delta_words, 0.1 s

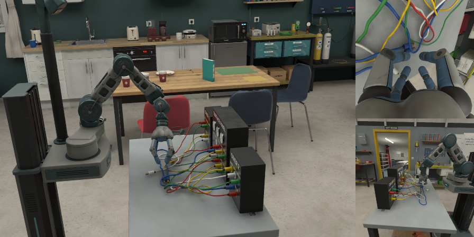R -97 766 1513, -1 81 -58, -71 -41 -57, 37, tips 0 -28 157, 28 0 158, 0 28 158, -28 0 158. Base. Camera 862, -1 35 94, 100 3 0

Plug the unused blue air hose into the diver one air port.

R left 4 down 21 near 14 tipnear 5 cw 2 open 1t500500500i500500500m500500500r500500500 B500500500
